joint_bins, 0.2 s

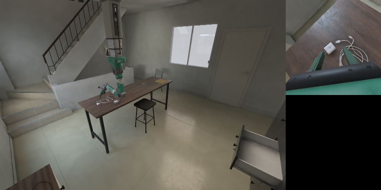R joints 6 -16 -15 125 21 -87 134, 341 164 996, 30 46 -83, 83 -55 -1, 60. Torso joints 382. Base. Camera -1392 977 1864, 62 -66 -43, -73 -68 -1

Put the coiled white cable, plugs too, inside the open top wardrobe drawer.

131 122 125 128 108 134 152 139 128 128 128 128
